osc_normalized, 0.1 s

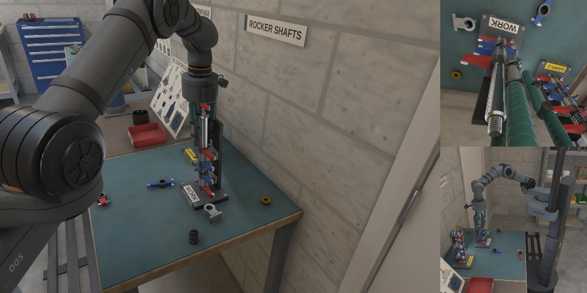R 358 479 196, 0 0 -100, -100 4 0, 30. Base. Camera 428 -250 608, -1 86 -51, 100 3 3

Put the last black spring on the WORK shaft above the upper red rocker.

[-0.111, 0.027, 0.062, 0.006, -0.005, 0.006, 0.54, 0.000, 0.000, 0.000]
